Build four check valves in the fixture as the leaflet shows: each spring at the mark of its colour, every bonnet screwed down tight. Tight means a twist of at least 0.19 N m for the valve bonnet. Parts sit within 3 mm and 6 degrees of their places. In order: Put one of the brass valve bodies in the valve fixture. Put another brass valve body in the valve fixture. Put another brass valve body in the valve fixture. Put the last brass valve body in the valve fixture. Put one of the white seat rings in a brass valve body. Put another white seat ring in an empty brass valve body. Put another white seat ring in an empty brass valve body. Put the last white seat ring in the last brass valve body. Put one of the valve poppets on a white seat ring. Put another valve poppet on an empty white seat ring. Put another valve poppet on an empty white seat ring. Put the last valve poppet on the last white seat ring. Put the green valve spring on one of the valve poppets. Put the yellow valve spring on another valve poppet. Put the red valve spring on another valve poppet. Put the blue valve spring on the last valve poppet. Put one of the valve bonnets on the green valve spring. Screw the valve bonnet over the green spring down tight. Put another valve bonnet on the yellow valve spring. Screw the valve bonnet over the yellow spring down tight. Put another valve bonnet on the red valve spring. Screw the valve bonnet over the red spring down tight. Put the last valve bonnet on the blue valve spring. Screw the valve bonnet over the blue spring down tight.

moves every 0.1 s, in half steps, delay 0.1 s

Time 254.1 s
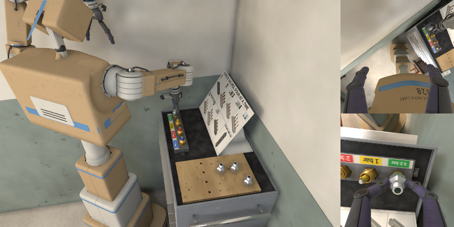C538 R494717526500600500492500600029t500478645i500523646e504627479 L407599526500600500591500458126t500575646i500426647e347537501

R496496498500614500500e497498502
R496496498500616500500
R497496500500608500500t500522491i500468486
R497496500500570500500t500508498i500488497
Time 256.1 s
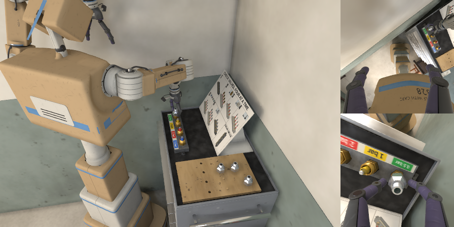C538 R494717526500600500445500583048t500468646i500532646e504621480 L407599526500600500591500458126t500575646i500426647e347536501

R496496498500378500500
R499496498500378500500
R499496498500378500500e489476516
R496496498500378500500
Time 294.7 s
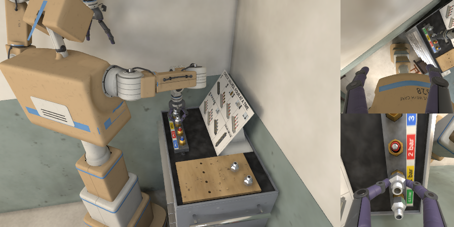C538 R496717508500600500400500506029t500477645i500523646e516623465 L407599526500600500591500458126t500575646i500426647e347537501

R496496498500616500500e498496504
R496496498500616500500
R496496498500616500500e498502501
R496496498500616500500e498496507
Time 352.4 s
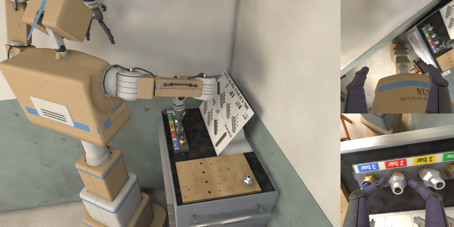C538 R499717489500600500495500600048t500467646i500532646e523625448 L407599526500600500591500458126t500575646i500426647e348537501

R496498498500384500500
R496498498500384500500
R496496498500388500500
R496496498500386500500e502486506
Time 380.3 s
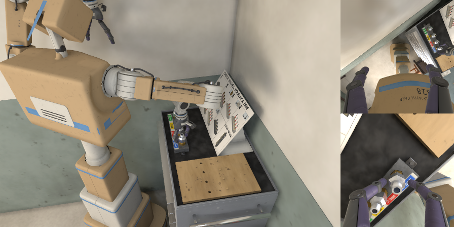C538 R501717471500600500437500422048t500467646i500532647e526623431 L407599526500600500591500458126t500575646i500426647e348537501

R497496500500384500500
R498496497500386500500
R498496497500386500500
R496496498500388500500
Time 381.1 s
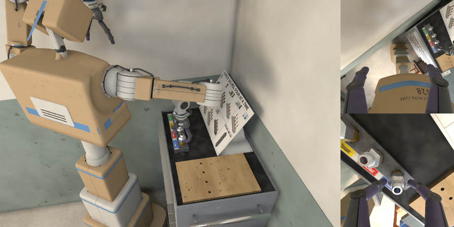C538 R501717471500600500583500444043t500470646i500530647e527622432 L407599526500600500591500458126t500575646i500426647e348537501

R497496500500432500500t500507498i500489497
Rt500516494i500475490
R497498500500500500500t500525488i500462480
R497498500500516500500i500464482
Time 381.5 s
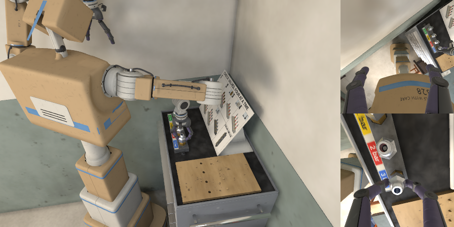C538 R501717471500600500598500480031t500476646i500523646e527621432 L407599526500600500591500458126t500575646i500426647e348537501

R496498498500552500500t500527488i500461481
R496496498500590500500t500528488i500460480
R496496498500610500500i500459479
R496496498500614500500i500460479
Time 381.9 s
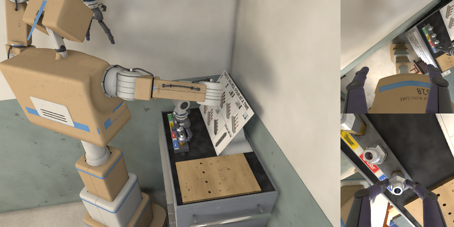C538 R501717471500600500580500441029t500477645i500523646e527621432 L407599527500600500591500458126t500575646i500426647e348537501

R496496498500616500500
R496498498500616500500e501496502
R496496498500616500500
R496496498499616498500
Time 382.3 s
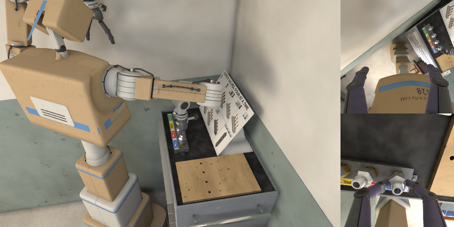C538 R501717471500600500511500401029t500477645i500523646e527622432 L407599526500600500591500458126t500575646i500426647e347537501

R496498498499616498500
R496498498500614500500
R496496498500616500500
R496496498500616500500
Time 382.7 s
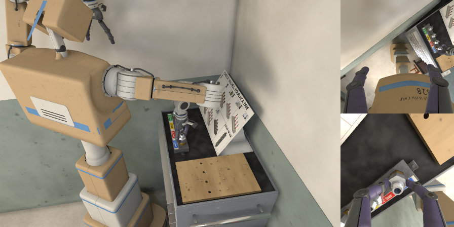C538 R501717471500600500443500418029t500477645i500523646e526623431 L407599527500600500591500458126t500575646i500426647e347537501

R496498498500616500500
R496496498500614500500
R496496498500616500500
R496498498500616500500e500500503
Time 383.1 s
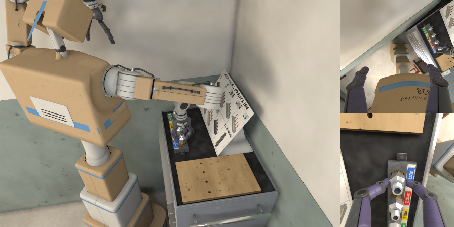C538 R501717471500600500400500496029t500477645i500523646e526624431 L407599526500600500591500458126t500575646i500426647e347537501

R496498498500614500500
R496496498500616500500
R497496500500614500500t500527488i500461480
R497498500500614500500
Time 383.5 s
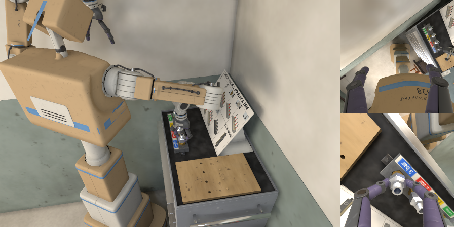C538 R501717471500600500429500571029t500477645i500523646e526624431 L407599526500600500591500458126t500575646i500426647e347537501

R497496500500616500500
R497496500500614500500
R497498500500614500500e502498499
R497496500500616500500
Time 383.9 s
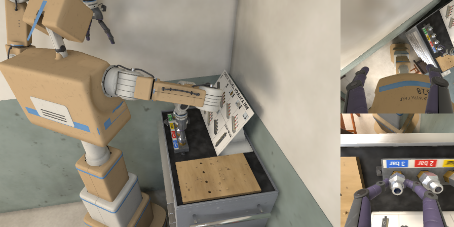C538 R501717471500600500503500600029t500477645i500523646e526626430 L407599526500600500591500458126t500575646i500426647e347537501

R497496500500614500500
R496496498500610500500t500521492i500469487
R497496500500572500500t500507498i500489497
Rt500499500i500501500
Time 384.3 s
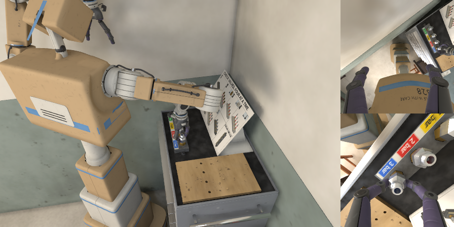C538 R501717471500600500572500569030t500477645i500523646e526626430 L407599526500600500591500458126t500575646i500426647e348537501

R496494498t500497500i500503500
Rt500495500i500505500
Rt500492500i500507500
Rt500494500i500506500
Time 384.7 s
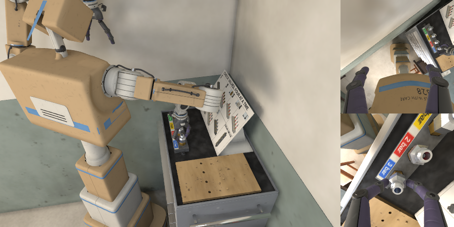C538 R501717471499600500575501566038t500473646i500527646e526626430 L407599526500600500591500458126t500575646i500426647e348537501

Ri500504500
R497498500502490499500
R497498500502452499500
R497498500500410500500
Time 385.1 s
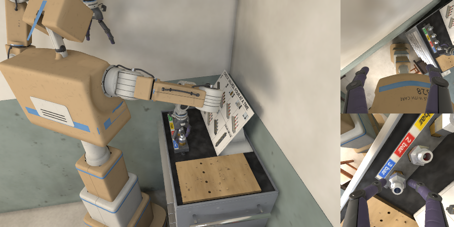C538 R501717471500600500571500571048t500468646i500532646e526626430 L407599526500600500591500458126t500575646i500426647e348537501

R499496498499390498500
R497496500499384498500e503492508
R496496498500384500500
R497496500500384500500
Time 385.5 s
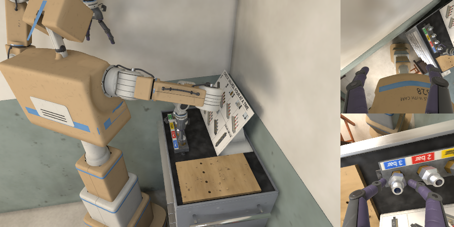C538 R501717471500600500501500600048t500468646i500532646e526625430 L407599526500600500591500458126t500575646i500426647e348537501

R497498500500384500500
R497498500500386500500
R496498498500386500500
R496496498500386500500
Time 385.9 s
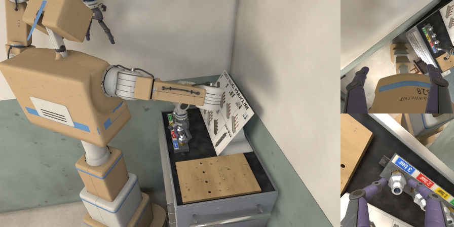C538 R501717471500600500428500569048t500468646i500532646e526625430 L407599526500600500591500458126t500575646i500426647e348537501

R496496498500382500500
R497496500500384500500e502492506
R497498500500386500500
R497496500502386499500
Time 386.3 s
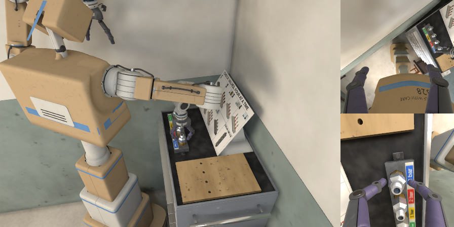C538 R501717471500600500400500493048t500468646i500532646e526624431 L407599526500600500591500458126t500575646i500426647e348537501

R496496498502386499500
R499496498500388500500
R499498498500384500500
R497498500500384500500
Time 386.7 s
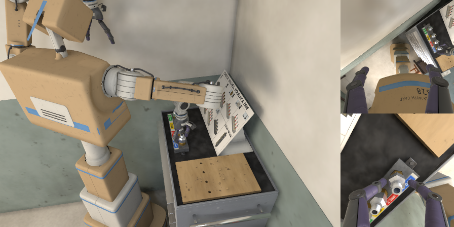C538 R501717471500600500437500422048t500468646i500532646e526623431 L407599526500600500591500458126t500575646i500426647e348537501

R497496500502384499500e500492507
R497496500502384499500
R496496498500386500500
R496498498500384500500
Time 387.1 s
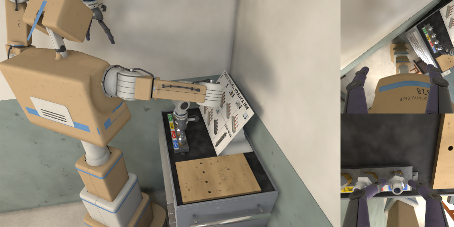C538 R501717471500600500515500401048t500468646i500532646e527622432 L407599527500600500591500458126t500575646i500426647e348537501

R497498500500386500500
R497496500500384500500t500506500i500493500
R497496500500384500500t500511500i500488500
R496496498502396499500t500511500
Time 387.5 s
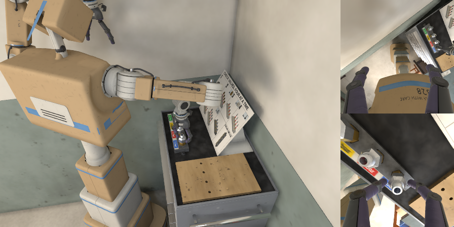C538 R501717471500600500583500444043t500470646i500530646e527622432 L407599526500600500591500458126t500575646i500426647e348537501

R496498498502436499500t500504500i500494499e502490503
R497498500500476500500t500513495i500479492
R499498498500502500500t500523489i500464482
R497498500500518500500t500526488i500461480
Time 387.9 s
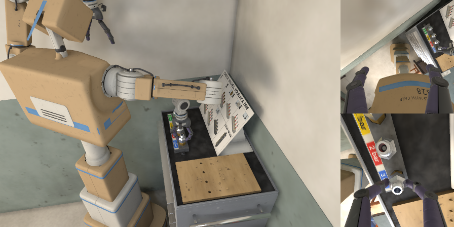C538 R501717471500600500598500479031t500476646i500524646e527620433 L407599526500600500591500458126t500575646i500426647e348537501

R497496500500556500500t500528487i500459479
R497496500500592500500
R496496498500612500500t500528487
R497496500500616500500
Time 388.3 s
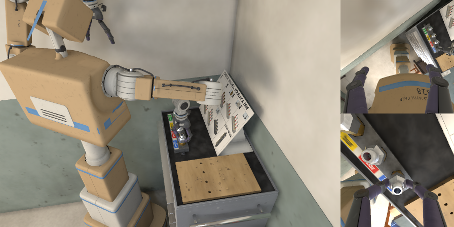C538 R501717471500600500578500438029t500477645i500523646e527621432 L407599526500600500591500458126t500575646i500426647e348537501

R499496498500616500500
R498496497500616500500
R496496498499616498500
R496496498499614498500
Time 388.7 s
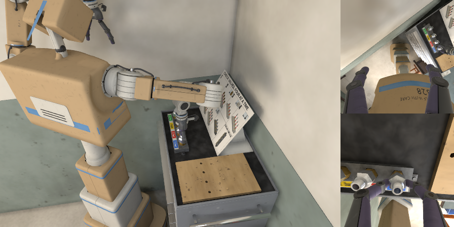C538 R501717471500600500507500400029t500477645i500523646e527622431 L407599527500600500591500458126t500575646i500426647e348537501

R496496498500614500500
R498496497500614500500e500498500
R498496497500616500500
R496496498500614500500
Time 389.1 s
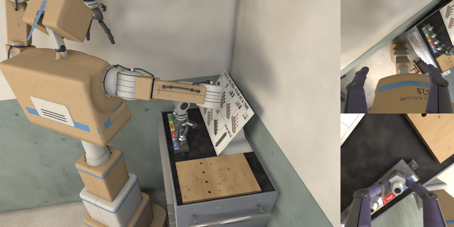C538 R501717471500600500432500426029t500477645i500523646e526623431 L407599526500600500591500458126t500575646i500426647e347537501

R496496498500616500500
R496496498500614500500
R496496498500614500500
R496496498500614500500
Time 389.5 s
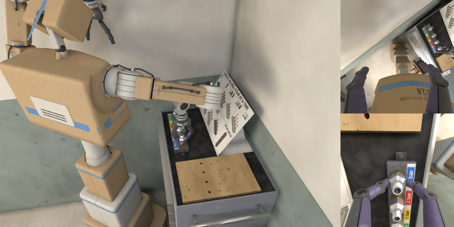C538 R501718471500600500400500500029t500477645i500523646e526624430 L407599526500600500591500458126t500575646i500426647e347537501

R496496498500614500500e500500503
R496496498500616500500
R496496498500616500500
R496496498500616500500
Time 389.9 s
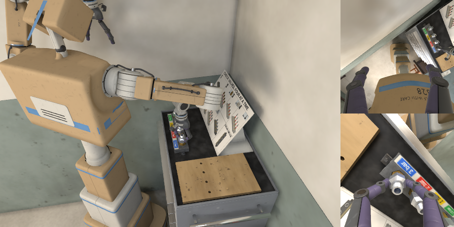C538 R501718471500600500432500573029t500477645i500523646e526624430 L407599526500600500591500458126t500575646i500426647e347537501

R496496498500614500500
R497496500500618500500
R497496500500614500500
R497496500500616500500e501498502
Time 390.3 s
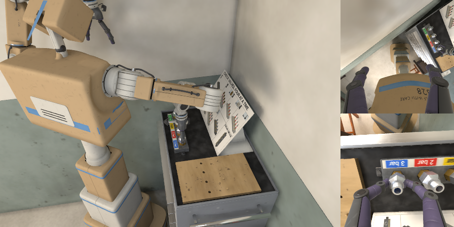C538 R501718471500600500507500600029t500477645i500523646e526626430 L407599526500600500591500458126t500575646i500426647e347537501

R496496498500614500500
R496496498500604500500t500520492i500470487
R497496500500564500500t500506498i500490497
R497494500500524500500t500499500i500501500
